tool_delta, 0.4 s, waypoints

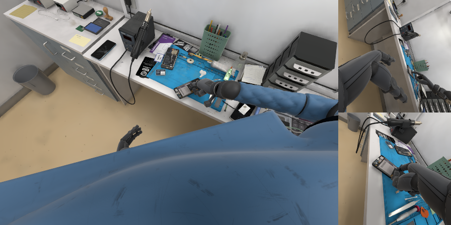R 157 604 366, -3 100 5, -47 -6 88, 0, tips 35 77 94, 29 109 121, 6 41 65, -13 37 59. L -124 583 135, 87 -8 48, 42 -37 -83, 96, tips 17 13 122, 29 -106 124, 6 -107 125, -18 -107 121. Head -15 66. Camera 1370, 0 91 40, 100 0 0

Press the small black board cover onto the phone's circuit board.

R500505501501500500500t500500500i500500500m500500500r500500501 L500500500 E500500
